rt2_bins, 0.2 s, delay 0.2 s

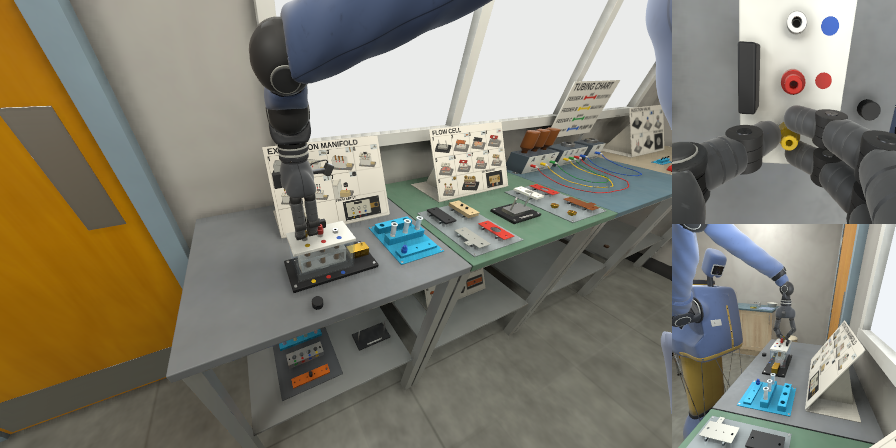R 604 66 1046, 2 -2 -100, -94 -35 -1, 2, tips 0 -14 176, 15 9 177, -15 12 178. Base. Head -1 34. Camera 144 -5 1375, 82 -2 -57, -2 -100 0

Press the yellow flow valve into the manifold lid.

0 128 128 124 128 128 128 255 128 128 128 128 128 128 128 128 128 128 128 128 128 128
